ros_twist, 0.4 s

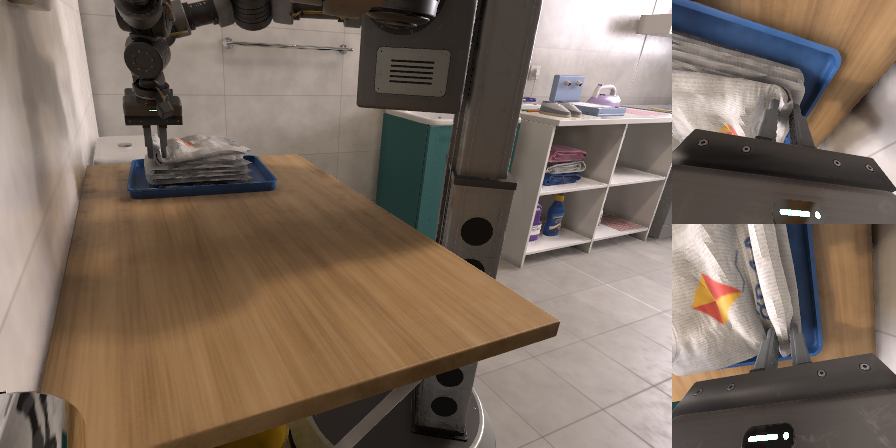R 657 -64 89, -14 22 -97, 85 53 0, 16. L 582 56 89, 14 -22 -97, 85 53 1, 16. Base. Camera 53 934 318, 13 -92 -37, -99 -15 5

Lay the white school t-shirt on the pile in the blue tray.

right_twist: {linear: {x: 0.018, y: 0.011, z: 0.002}, angular: {x: 0.13, y: -0.20, z: 0.01}}
right_gripper: {position: 0.035}
left_twist: {linear: {x: 0.019, y: 0.011, z: 0.005}, angular: {x: 0.12, y: -0.19, z: 0.00}}
left_gripper: {position: 0.040}
cmd_vel: {linear: {x: 0.000, y: 0.000}, angular: {z: 0.000}}
